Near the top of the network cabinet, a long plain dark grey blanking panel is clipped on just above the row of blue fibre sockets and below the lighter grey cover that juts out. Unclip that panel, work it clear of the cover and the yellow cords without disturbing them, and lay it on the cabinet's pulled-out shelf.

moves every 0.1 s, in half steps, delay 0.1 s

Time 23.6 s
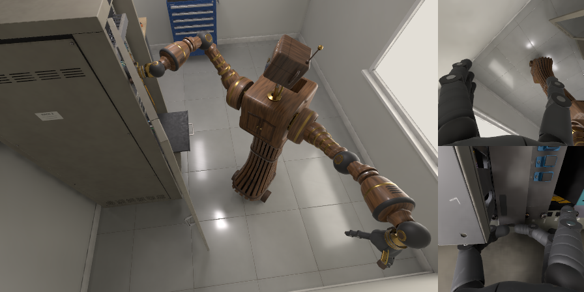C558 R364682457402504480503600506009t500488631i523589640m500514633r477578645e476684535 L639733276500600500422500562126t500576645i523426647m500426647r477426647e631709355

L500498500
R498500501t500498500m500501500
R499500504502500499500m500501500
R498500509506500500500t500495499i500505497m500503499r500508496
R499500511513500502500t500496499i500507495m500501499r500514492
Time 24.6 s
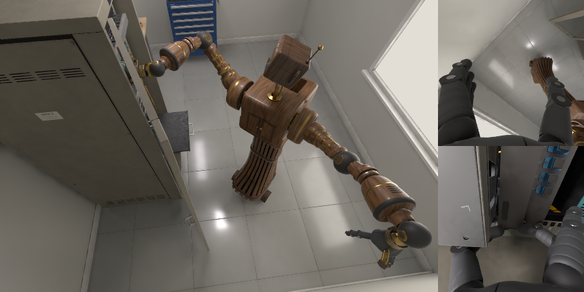C558 R363683460402504481500598522022t500479629i523596635m500519631r477596635e475685537 L640733276500600500422500562126t500576645i523426647m500426647r477426647e631709354

R498506509506498506500t500495500i500504496m500504500r500504496
R498506507505498509500i500503497m500504500
R497504503501498510500t500496501
R496500501499496511500r500501499
R498500501498496509500 L500500500
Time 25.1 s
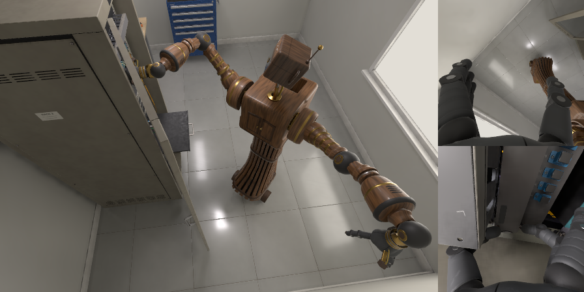C558 R363684462402498480493596528033t500474629i523602629m500525631r477602630e473689541 L640733277500600500422500562126t500576645i523426647m500426647r477426647e631710354

R500498500498498509500t500499500
R500498500498498509500
R498498501500498506500
R498496501
R498494501
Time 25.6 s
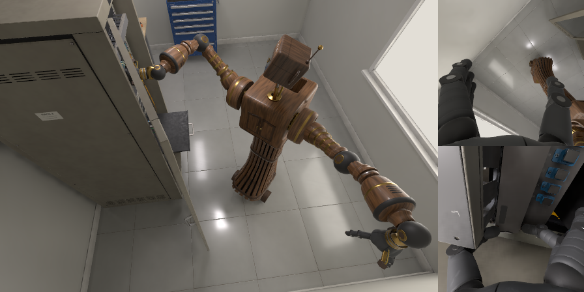C558 R362684462403491477485595526035t500473629i523603629m500525631r477602629e470693543 L640733276500600500422500562126t500576645i523426647m500426647r477426647e631709354

R501492502501500502500
hold
R502496501
hold
R500498500m500499499
hold
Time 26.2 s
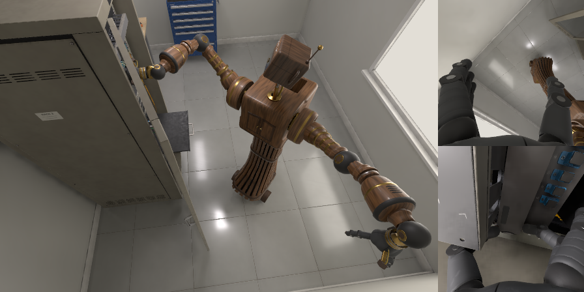C558 R362682462403490477484595527036t500473629i523603629m500526631r477602629e470692543 L640733276500600500422500562126t500576645i523426647m500426647r477426647e632709354

R500498500502500501500t500501500m500498499
R500498500505498503500t500507497i500496503m500488495r500497503
R502498499505498503500t500511496i500494505m500483493r500494505
R502498501499502498500t500509497i500494505m500486494
R502492501494502494500t500507498i500494505m500486494r500494505
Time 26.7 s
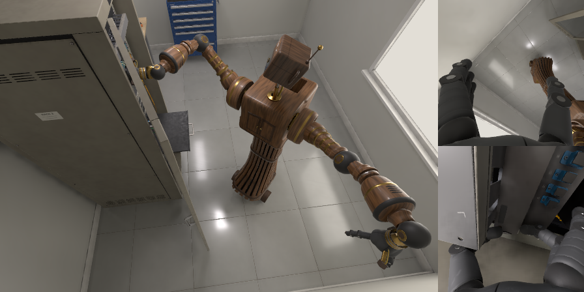C558 R362683461403490476483594529024t500479626i523599632m500521629r477599632e470693544 L639733277500600500422500562126t500576645i523426647m500426647r477426647e632709355

R504490499488502493500t500495503i500499501m500502502r500500501
R508488498483502493500t500494503i500506495r500505496
R510490497483502493500m500503502r500506494
R506494500483500493500t500496501r500504496
R501498498483500493500t500498501
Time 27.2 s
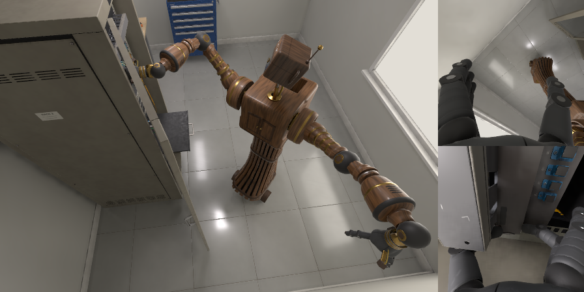C558 R363682462402494479491598517030t500477628i523601631m500525632r477601631e473689541 L640733276500600500422500562126t500576645i523426647m500426647r477426647e631709355

R499500496481500493500m500497499r500502498
R500502494481500493500i500501499m500496499
R501500496484500494500
R502498501491500497500t500501500m500497499
R504498505m500497499 L501500502
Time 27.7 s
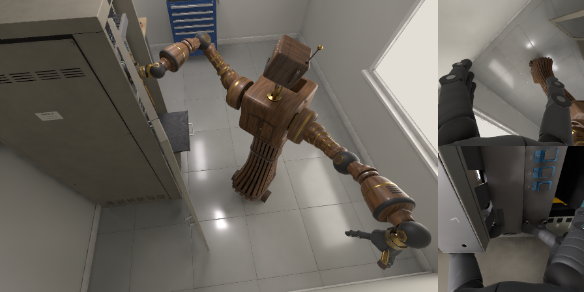C558 R363682460402497480497600500031t500475629i523602629m500524632r477600632e474687539 L640733276500600500422500562126t500576645i523426647m500426647r477426647e631710354

Rm500497498
hold
Rt500496500m500500498
R501494504501500502500m500501498 L501498502
R503490503t500492500m500505499
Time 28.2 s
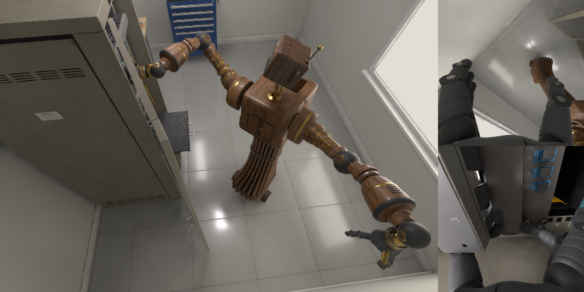C558 R363682460402497480497600500031t500475629i523603629m500524630r477600632e474687539 L639733276500600500422500562126t500576645i523426647m500426647r477426647e632709355

R503490503t500493499m500504499
R501492504499500496500t500494500m500503500
R499496502500500492500t500496500m500502500
R499498502502500491500t500497500
Rt500499500m500500501
